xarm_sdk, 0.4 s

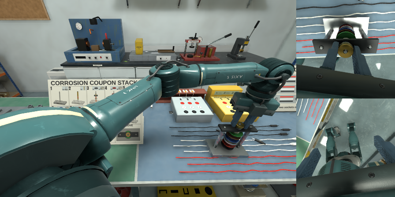R 335 -111 449, 0 0 -100, 0 -100 0, 110. L 562 35 161, -1 1 -100, 47 -88 -1, 29. Base. Head 44 34. Camera 93 61 493, 60 57 -56, 69 -72 0
right.set_servo_cartesian([335.0, -110.6, 449.4, -180.0, 0.0, 0.0])
right.set_gripper_position(850)
left.set_servo_cartesian([562.1, 35.0, 161.4, -179.2, 0.3, 28.2])
left.set_gripper_position(223)
base.move(0.0, 0.0, 0.0)
head.move(43.9, 34.1)

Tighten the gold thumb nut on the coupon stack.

right.set_servo_cartesian([335.0, -110.5, 449.4, -180.0, 0.0, 0.0])
left.set_servo_cartesian([561.4, 35.8, 161.4, -179.6, 0.8, -20.1])
left.set_gripper_position(138)
base.move(-0.1, 0.2, 0.0)
